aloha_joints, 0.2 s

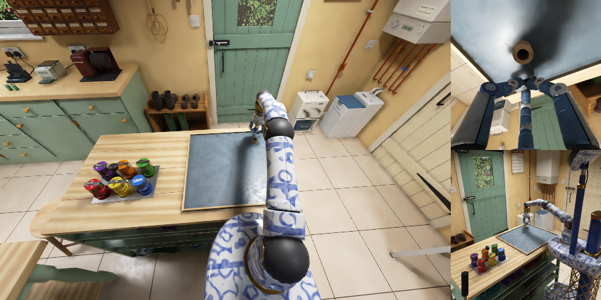R joints 11 67 6 41 -7 65 -41, 727 -104 65, 12 -3 -99, 82 57 8, 8, tips 0 -14 146, 8 4 144, -12 7 146. Torso joints 583. Base. Head -4 50. Camera 17 145 743, 64 -5 -77, -8 -100 0
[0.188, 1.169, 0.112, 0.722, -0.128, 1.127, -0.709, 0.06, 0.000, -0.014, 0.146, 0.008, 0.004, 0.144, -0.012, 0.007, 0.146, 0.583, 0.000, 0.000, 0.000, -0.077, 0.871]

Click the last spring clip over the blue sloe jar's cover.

[0.161, 1.054, 0.111, 0.853, -0.127, 1.115, -0.669, 0.00, 0.000, -0.008, 0.144, 0.005, 0.004, 0.143, -0.006, 0.000, 0.142, 0.583, 0.000, 0.000, 0.000, -0.076, 0.871]
